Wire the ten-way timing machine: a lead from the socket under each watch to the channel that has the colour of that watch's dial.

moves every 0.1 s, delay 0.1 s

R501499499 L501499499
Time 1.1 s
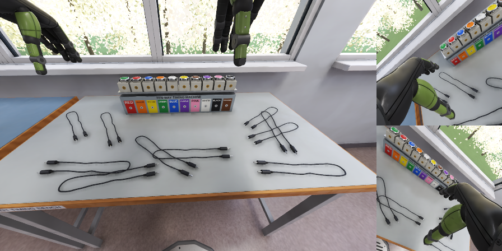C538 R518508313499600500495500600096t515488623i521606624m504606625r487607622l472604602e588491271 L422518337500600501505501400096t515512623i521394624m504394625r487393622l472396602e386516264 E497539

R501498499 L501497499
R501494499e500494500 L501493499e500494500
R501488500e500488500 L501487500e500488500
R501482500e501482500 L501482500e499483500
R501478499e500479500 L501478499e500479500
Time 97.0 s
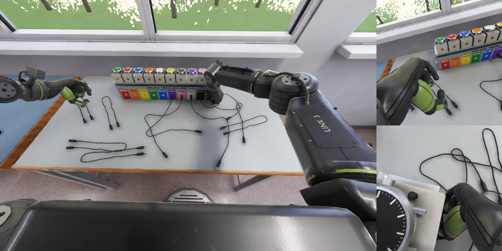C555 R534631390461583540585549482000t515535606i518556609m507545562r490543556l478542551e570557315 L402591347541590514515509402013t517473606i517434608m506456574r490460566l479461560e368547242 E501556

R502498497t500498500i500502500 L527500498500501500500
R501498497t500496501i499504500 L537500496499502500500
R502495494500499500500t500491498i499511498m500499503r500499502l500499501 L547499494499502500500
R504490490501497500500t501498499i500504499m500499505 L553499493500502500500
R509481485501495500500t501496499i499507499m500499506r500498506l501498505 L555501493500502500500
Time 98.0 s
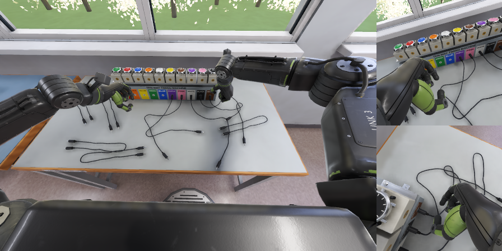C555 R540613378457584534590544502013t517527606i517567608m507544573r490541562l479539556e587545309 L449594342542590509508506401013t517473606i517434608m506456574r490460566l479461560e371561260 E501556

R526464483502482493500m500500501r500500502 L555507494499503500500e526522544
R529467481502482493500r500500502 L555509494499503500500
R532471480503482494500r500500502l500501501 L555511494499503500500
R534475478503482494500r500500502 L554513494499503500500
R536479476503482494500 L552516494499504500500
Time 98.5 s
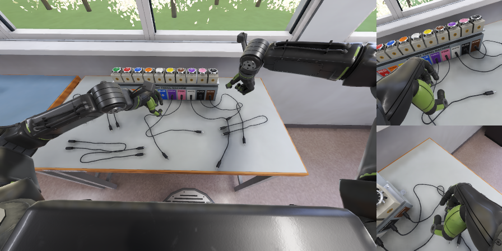C555 R555596369459588525588532535013t517527606i517567607m507543574r490541565l479539559e604533297 L478599339543590505503504400013t517473606i517434608m506456574r490460566l479461560e385574283 E501556

R537482476504482494500 L550520495498504501500e539520529
R538485476505482495500 L547525495498505501500e538519523
R538487476505482495500 L543529495498505500500e535520515
R537490476505482495500 L536536495498505500500e528521507
R536493477506482495500 L528540497499505500500
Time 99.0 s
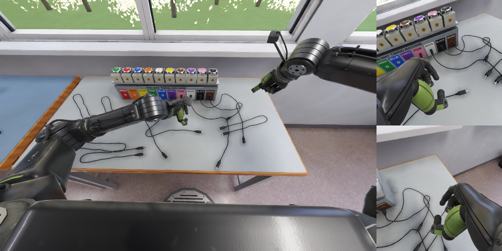C555 R575588356461590519574519564013t517527606i517567607m507543574r490541566l479539559e623534275 L503612337542591498494500400013t517473606i517434608m506456574r490460566l479461560e405585296 E501556

R536496478506482496500 L518540498499505500500
R535498480506482496500 L510536498499503500500
R533500483507482496500 L504527499500502499500
R531502485507482497500 L500518499500501499500
R528504488507482498500 L498509499
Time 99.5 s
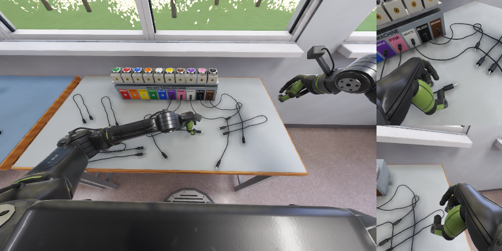C555 R592587346462591517553506585013t517527606i517567608m507543574r490541566l479539559e634545249 L510630336541591493488498401013t517473606i517434608m506456574r490460566l479461560e412595295 E501556

R525505491507482498500
R521506494507484498500
R516506496506487498500
R511505498504490499500
R506502499503494499500
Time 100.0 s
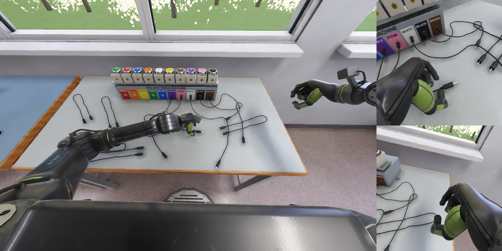C555 R606591342460590516524493597013t517527606i517567608m507543574r490541566l479539559e635551236 L510633336542591493487498401013t517473606i517434608m506456574r490460566l479461560e412596294 E501556

R502500499502497500500
hold
hold
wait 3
R496498499 L498499500
hold
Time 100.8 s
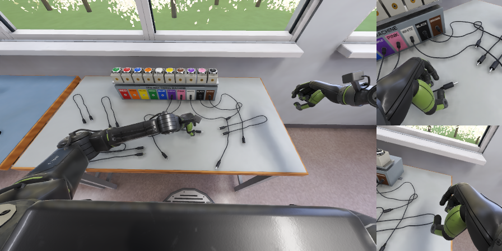C555 R607591342459590516520491598013t517527606i517567607m507543574r490541566l479539559e635552235 L510632336542591493487498401013t517473606i517434608m506456574r490460566l479461560e412596294 E501556

hold
hold
hold
L500500499
L502501499
L503502498
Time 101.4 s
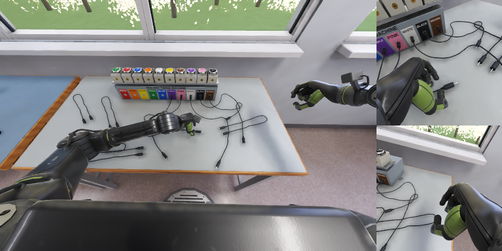C555 R606591342459590516520491598013t517527606i517567608m507543574r490541566l479539559e635552236 L510633336542591493487498401013t517473606i517434608m506456574r490460566l479461560e412596294 E501556

L503502498
L504502498
L504502499
L504502499
L504502499e504499503
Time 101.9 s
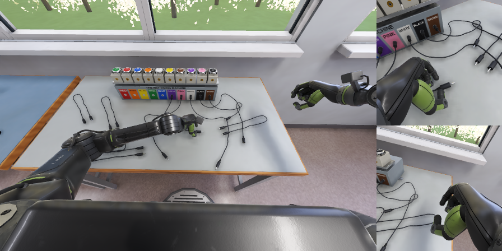C555 R606591342459590516520491598013t517527606i517567608m507543574r490541566l479539559e635552236 L513634336542591493487498401013t517473606i517434608m506456574r490460566l479461560e414597294 E501556

L504502499
L503502499
L503503498500501500500
L502503498
L501503499
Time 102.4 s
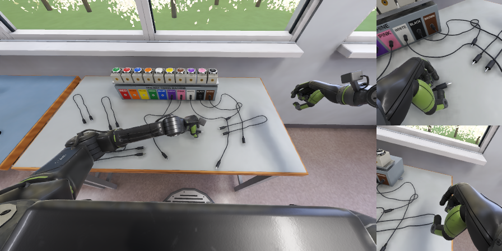C555 R606591342459590516520491598013t517527606i517567608m507543574r490541566l479539559e635552236 L515636336541591493487498401013t517473606i517434608m506456574r490460566l479461560e416598295 E501556

L499504499
L499505499
L499505500
L499504500
L499504499
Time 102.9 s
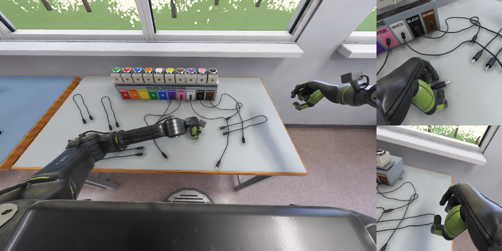C555 R606591342459590516520491598013t517527606i517567608m507543574r490541566l479539559e635552236 L515639336541591493487498401013t517473606i517434608m506456574r490460566l479461560e417599294 E501556

L499505499
L499505499
L499498498
hold
hold
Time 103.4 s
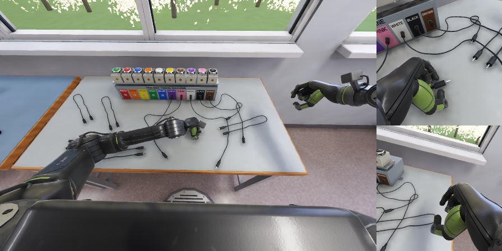C555 R607591343459590516520491598013t517527606i517567607m507543574r490541566l479539559e635552236 L515640336541591493487498401013t517473606i518434607m506456574r490460566l479461560e417599294 E501556

hold
L499499499
hold
Lt500495500i500505500
L499500499
L499501499
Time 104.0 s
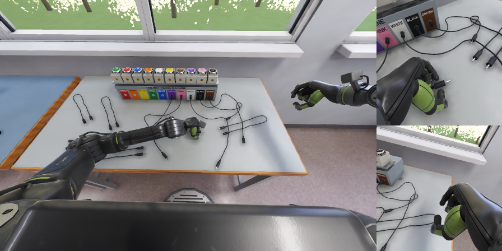C555 R606591342459590516520491598013t517527606i517567608m507543574r490541566l479539559e635552236 L515640336541591493487498401012t517472606i517434608m506456574r490460566l479461560e417599294 E501556

Li500505500
Lt500499500
Lt500501500i500504500
Lt500504500i501504501
Li501504501
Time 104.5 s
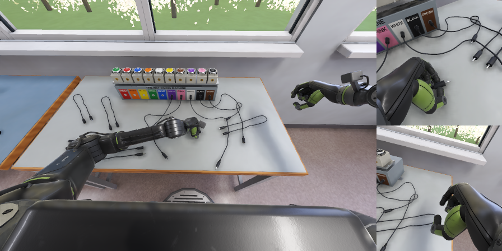C555 R606591342459590516520491598013t517527606i517567608m507543574r490541566l479539559e635552236 L515640336542591493487498401004t517468606i518441607m506456574r490460566l479461560e417599294 E501556

Li500504500
Li500505500
Lt500497499i500502499
Lt501490497i502507496m500500498r500500498l500500498
Lt502484493i503511492m500500497r500500497l501500497
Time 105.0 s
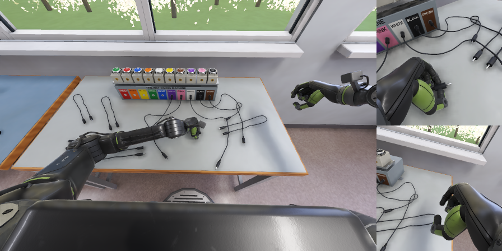C555 R606591342459590516520491598013t517527606i517567608m507543574r490541566l479539559e635552236 L515640336542591493487498401005t517471606i519446608m507456574r490460566l479461560e417599294 E501556

Lt502484492i503514490
Lt501485492i503516490m500500497r500500497l501499497
Lt501485492m500500497r500500497
Lm500500497l500500498
Lt501485491m500500497r500500497l500500498
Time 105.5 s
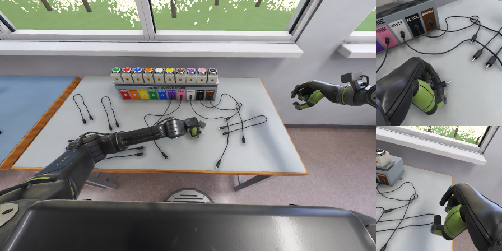C555 R606591342459590516520491598013t517527606i517567608m507543574r490541566l479539559e635552236 L515640336542591493487498401001t518467606i519446608m507456570r490460562l479460555e417599294 E501556

hold
L499497500m500500497r500499497l500499498
L499491499
L499481499500499500500t501487492m500500497l500499498
L499471500499496500500t500491495i503512493m500500497r499499498
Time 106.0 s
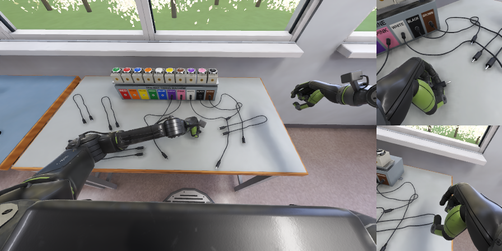C555 R606591342459590516520491598013t517527606i517567608m507543574r490541566l479539559e635552236 L515638336541591493487498401001t518466606i519445608m507456565r491459558l479459553e417599294 E501556

L499465501498492500500t500495497i502509495
L499463503497488500500m500499498l500499499e511489514
L498465504495485500500t500494496i502511494r500498499e515488515
L497468508495483500500t500492495i502512493m500499500
L497473510495482500500t499494496i500510494
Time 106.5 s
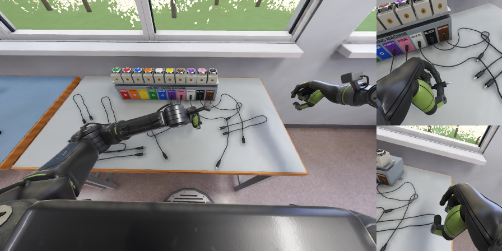C555 R606591342459590516520491598013t517527606i517567608m507543574r490541566l479539559e635552236 L515620338543590496507492401002t518467607i521445609m507455562r490458556l478458551e420594300 E501556

L496477512494481500500t500494496
L496479514494481499500
L495482516495481499500
L495484518495482498500
L495487518495482498500e515489510
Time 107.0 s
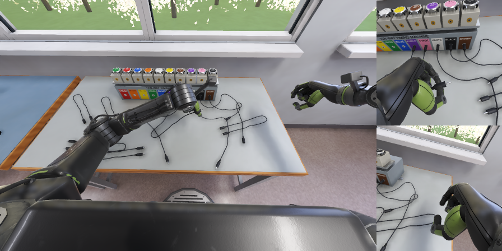C555 R606591342459590516520491598013t517527606i517567608m507543574r490541566l479539559e635552236 L513609346545589501540481410002t518467607i519445608m507455563r490457556l478458551e430591305 E501556

L494489519495481498500e510482512
L494490520496481497500e506477513
L494491519496481497500e506474513
L494493519496481497500e506474512
L494494519496481496500e505475510
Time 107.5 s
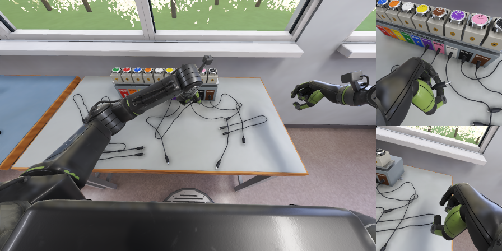C555 R606591342459590516520491598013t517527606i517567608m507543574r490541566l479539559e635552235 L510604357547588510567471432002t518467607i519445608m507455563r490457556l478458551e435581311 E501556

L494495519496481495500e504477508
L494496518497481495500e506481507
L494497516497482496500
L495497515497482495500
L496497514498481495500
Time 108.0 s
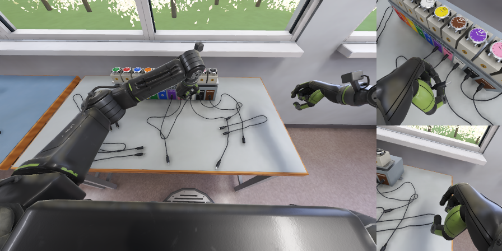C555 R606591342459590516520491598013t517527606i517567608m507543574r490541566l479539559e635552235 L508602367549585520583461461002t518467607i519445608m507455563r490457556l478458551e438571315 E501556

L496498513499481495500
L496499512499481495500
L497500511499483495500
L498501511499486496500
L498502511500490497500
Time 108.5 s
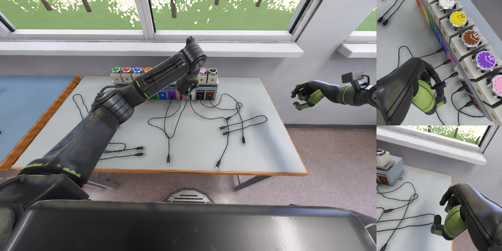C555 R606591342459590516520491598013t517527606i517567608m507543574r490541566l479539559e635552235 L507602375548581534587452491002t517467607i519445608m507455563r490457556l478458551e444571315 E501556

L498502510500494498500
L498501506
L499499502
hold
hold
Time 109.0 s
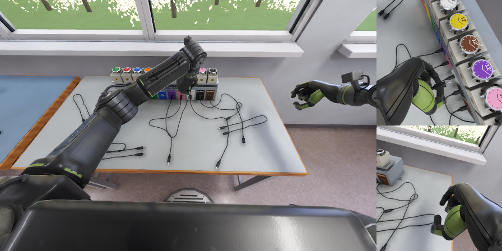C555 R606591342459590516520491598013t517527606i517567608m507543574r490541566l479539559e635552235 L506603379547580537587450498002t517467607i519445608m507455563r490457556l478458551e448571315 E501556

hold
L499499502500498500500
L498499505499497500500
L498499509499496499500
L498500511498496499500
L498500510499497500500
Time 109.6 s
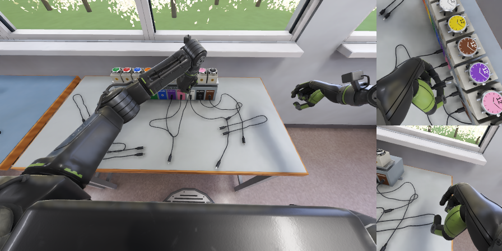C555 R606591342459590516520491598013t517527606i517567608m507543574r490541566l479539559e635552235 L506603382546580538586450502002t517467607i519445608m507455563r490457556l478458551e450569315 E501556

L499499507e508490502
L499498505
L498498505
L499499504e505492501
L499498503e505491502
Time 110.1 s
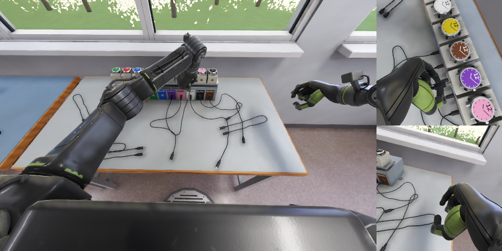C555 R606591342459590516520491598013t517527606i517567607m507543574r490541566l479539559e635552235 L506604386545581539586450504002t517467607i519445608m507455563r490457556l478458551e453566316 E501556

L498498502500499500500i502511493e504494501
Lt501492495i503513492
Lt501491495i502514491
Lt501489493i501516489
Lt502487492i504517488
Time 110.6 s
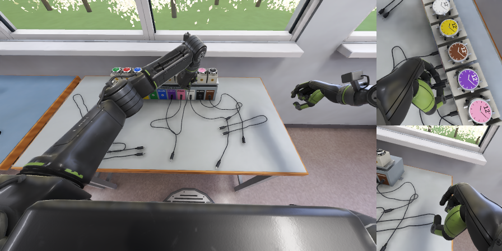C555 R606591342459590516520491598013t517527606i517567608m507543574r490541566l479539559e635552236 L506604388544581539586450505001t517467607i519445608m507455563r490457556l478458551e454563317 E501556

Lt502485491i504518487
Lt502482489i504520484
L499499502499499500500t503477484i506524479
L500499505499498500500t504476484i507525478
L500498505499497500500t504475483i507526477
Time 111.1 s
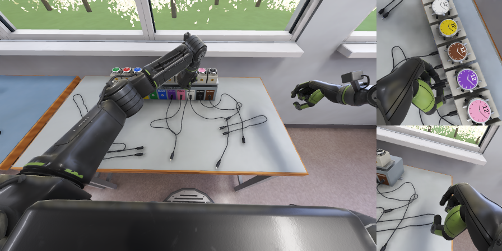C555 R606591342459590516520491598013t517527606i517567608m507543574r490541566l479539559e635552235 L506604388544581538586450506001t517466607i519445608m507455563r490457556l478458551e455563316 E501556

L500498505499497500500
L500499506498497500500
L499499506498497500500i507527478
L499499506
hold
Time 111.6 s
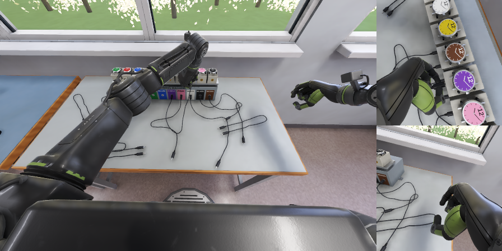C555 R606591343459590517520491598013t517527606i517567608m507543574r490541566l479539559e635552236 L507604390542582538586451512000t516465606i519445608m507455563r490457556l478458551e461560317 E501556

L499498504
hold
L499499504
hold
hold
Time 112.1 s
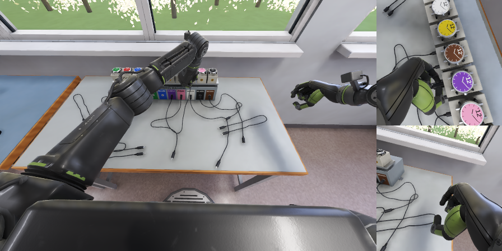C555 R606591343459590517520491598013t517527606i517567608m507543574r490541566l479539559e635552237 L507604391542583538586451513000t515465606i519445609m507455563r490457556l478458551e462560317 E501556

L499499505
hold
Lt506476482
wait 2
R493500499500499500500 L499499500t503487492i503516491
R486500497500498500500 L499499497t500501500i500501500
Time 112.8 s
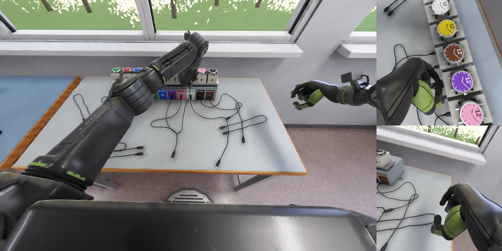C555 R606591343459590517520491598013t517527606i517567608m507543574r490541566l479539559e635552237 L507604391542583538586451513000t515465606i518444609m507455563r490457556l478458551e462560317 E501556

R475499494500495500500 L499499496500500499500t500502500i500498500
R464499490499493500500 L499499496t499504500i499496500e496498501
R454499487499491500500 L497496493500501500500t500509501i499490499m500501503r500501502l500501501e492496502
R449500485499490500500 L494491489501503500500t501503500i499496499m500501505e483498503
R447500484499489500500 L489487484502507501500t502504500i499493499m500500506r500502506l501502505
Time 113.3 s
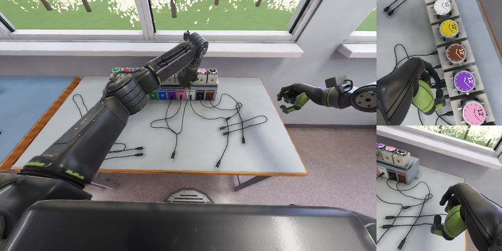C555 R589591338458590511508492599013t517527606i517567608m507543574r490541566l479539559e635551236 L506603388542582538586450511010t515471607i518437609m507456564r490458556l478459551e458560316 E501556

R446500484499489500500 L483485480502510502500i500497499m500500506r500501504l501502504
R446501485500489500500 L477484480502513503500m500500506l501502504
R446502486500488500500 L473485482502515505500t501500500r500500502l500501504
R447503486499488500500 L471487485502517506500m499501503r500500502
R447504486499487500500e493488534 L468489488502518507500l500499503
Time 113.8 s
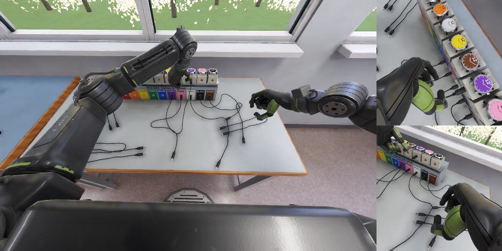C555 R561593330457590501487493599013t517527606i517567608m507543574r490541566l479539559e634548246 L496596379545583532589456490014t517473607i518433607m507456573r490459562l479461557e439561317 E501556

R447505486499487500500 L466490489502518507500r500500502l501500502
R447505486499486500500 L464491488502518507500r500500502e460494490
R447507485499485500500 L463491487503518506500e458493487
R448508486499485500500 L462492486504517506500r500500502
R448510485499484500500 L460494486504517506500r500501501
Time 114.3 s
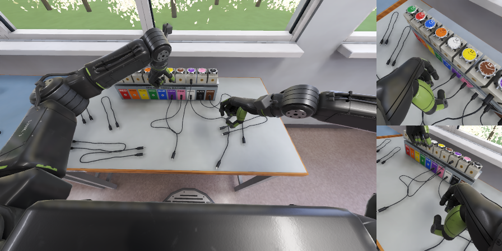C555 R533596322459590488462495592013t517527606i517567608m507543574r490541566l479539559e629542266 L477591372543587522585468458013t517473607i518433607m506457574r490459565l479461560e417559312 E501556

R449511486499484500500e471496547 L459495486504518506500r500501501
R451513487499483500500e466497546 L457496485505518505500
R453515488499482499500e462499544 L456496484505518505500
R457517488499482499500e461502539 L454497483505517505500
R461517489500482500500 L454497483506517504500
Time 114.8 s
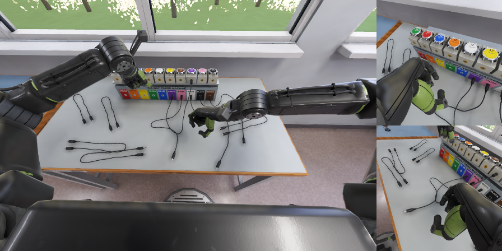C555 R507604315467590473435498576013t517527606i517567608m507543574r490541566l479539559e613541291 L455590365540590517569482430013t517473607i518433607m506457574r490460566l479461560e394558297 E501556

R466519491500481500500 L453498482507518504500
R471521492500481499500 L452499482507518503500
R476522493500482499500 L450500481506518503500
R480523495500482499500 L449501481506517503500
R485525496500482500500 L449502481507517502500
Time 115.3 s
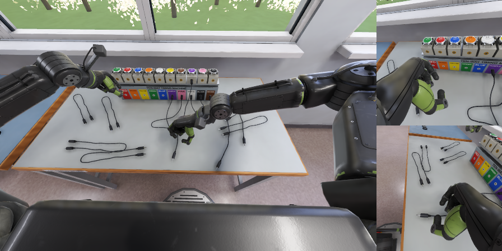C555 R491616311480591463413501549013t517527606i517567608m507543574r490541566l479539559e594545306 L429590356539591515544496410013t517473607i518433607m506457574r490460566l479461560e374556269 E501556

R489527496499482500500 L450502481507517501500
R494527497500485500500 L455501483507515501500
R497525498501489500500 L461501486506513501500
R499520499501494500500 L472501490504509501500
R500514499500497500500 L483500493503505501500
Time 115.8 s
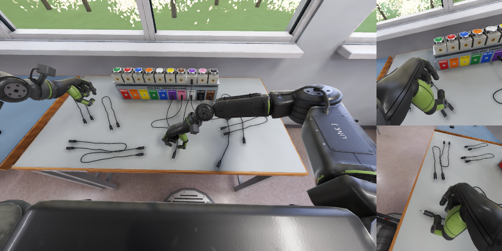C555 R487630310491590458403502524013t517527606i517567608m507543574r490541566l479539559e585562309 L404592348541590514519507402013t517473607i518433607m506457574r490460566l479461560e368549244 E501556

L494500496
R502501499 L499499498500501500500
hold
hold
hold
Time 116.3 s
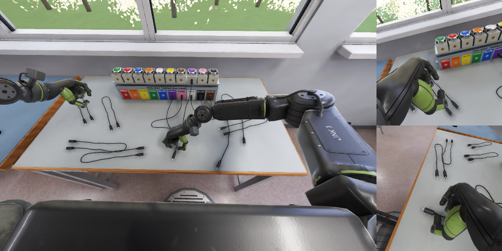C555 R487633310492590458403502523013t517527606i517567607m507543574r490541566l479539559e584566309 L401592347541590514515509402013t517473607i518433607m506457574r490460566l479461560e368548241 E501556

hold
R502499500 L502499499
R503499500 L503499498
L503498498
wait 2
L501499499
